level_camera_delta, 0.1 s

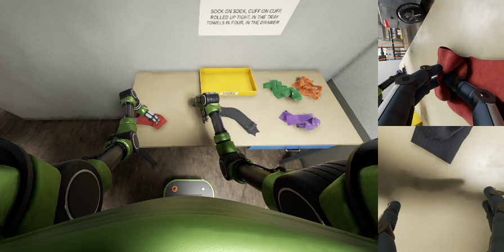R 73 796 506, 0 100 0, 51 0 -86, 126, tips 0 -75 145, 12 74 147, -12 74 147. L -221 817 450, 75 54 -38, -48 84 25, 0, tips 0 10 144, 12 -6 148, -12 -7 147. Base. Head 0 63. Camera 1674, 0 89 45, 100 0 0

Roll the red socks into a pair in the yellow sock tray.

R500500500t500500500i500500500m500500500 L502500498509500516500t500487494i500512493m500511494 B500500500 E500500
